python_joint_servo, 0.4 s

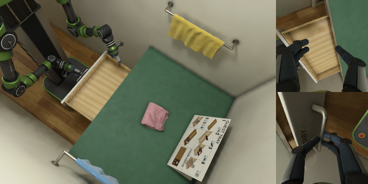R joints -96 -30 100 92 76 110, 258 -4 721, 66 22 -72, -69 -22 -69, 4, tips 0 -14 147, 12 11 148, -12 3 145. L joints -1 -4 135 14 -81 160, 487 186 943, 21 0 -98, 89 -40 19, 70, tips 0 45 145, 12 -43 147, -12 -42 147. Torso joints 588. Base. Camera 905 -353 2170, -12 32 -94, 83 55 9
right.servo_j([-1.681, -0.526, 1.746, 1.600, 1.334, 1.912])
right.gripper.move(0.004)
right.move_thumb(0.000, -0.014, 0.147)
right.move_index(0.012, 0.011, 0.148)
right.move_middle(-0.012, 0.003, 0.145)
left.servo_j([-0.022, -0.068, 2.350, 0.246, -1.413, 2.791])
left.gripper.move(0.070)
left.move_thumb(0.000, 0.045, 0.145)
left.move_index(0.012, -0.043, 0.147)
left.move_middle(-0.012, -0.042, 0.147)
torso.move(0.588)
base.move(0.000, 0.000, 0.000)

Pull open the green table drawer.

right.servo_j([-1.672, -0.526, 1.745, 1.594, 1.325, 1.909])
right.gripper.move(0.018)
right.move_thumb(0.000, -0.025, 0.147)
right.move_index(0.012, 0.016, 0.146)
right.move_middle(-0.012, 0.011, 0.144)
left.gripper.move(0.071)
left.move_middle(-0.012, -0.044, 0.147)
base.move(0.001, 0.000, 0.000)
